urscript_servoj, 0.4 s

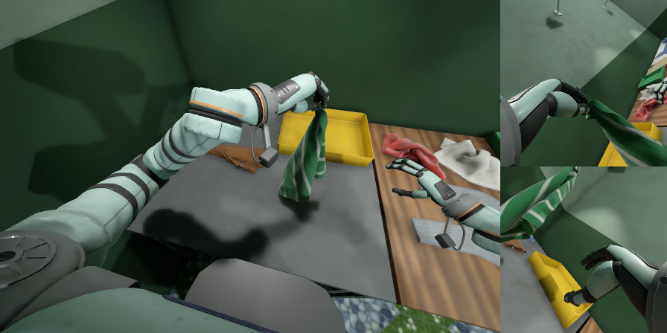R joints 4 74 -19 112 -11 16 68, 466 -286 952, 52 47 -72, 55 46 70, 58, tips 13 4 104, 18 75 106, 4 75 105. L joints 53 28 -29 136 48 -83 60, 435 -26 1161, 51 -49 -71, -51 49 -71, 0, tips 12 -44 103, 19 -50 105, 4 -44 103. Torso joints 265. Base. Head 14 49. Camera 120 17 1382, 56 16 -81, 25 -97 -3
servoj([0.0651, 1.2894, -0.3314, 1.9504, -0.1916, 0.2718, 1.1944]) # right
rq_move(71) # right
set_thumb([0.013, 0.004, 0.104]) # right
set_index([0.018, 0.075, 0.106]) # right
set_middle([0.004, 0.075, 0.105]) # right
servoj([0.9200, 0.4890, -0.5103, 2.3694, 0.8460, -1.4558, 1.0545]) # left
rq_move(255) # left
set_thumb([0.012, -0.044, 0.103]) # left
set_index([0.019, -0.050, 0.105]) # left
set_middle([0.004, -0.044, 0.103]) # left
set_torso([0.265])
set_base([0.000, 0.000, 0.0000])
set_head([0.2497, 0.8484])

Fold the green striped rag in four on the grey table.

servoj([0.1984, 1.3742, -0.4961, 1.9501, -0.1351, 0.2804, 1.3353]) # right
rq_move(60) # right
set_thumb([0.013, 0.003, 0.104]) # right
set_index([0.018, 0.077, 0.105]) # right
set_middle([0.004, 0.076, 0.105]) # right
servoj([0.8930, 0.5889, -0.4696, 2.3529, 1.0014, -1.2431, 0.8741]) # left
set_thumb([0.017, -0.072, 0.086]) # left
set_index([0.016, -0.030, 0.095]) # left
set_middle([0.004, -0.037, 0.099]) # left
set_head([0.2478, 0.8480])
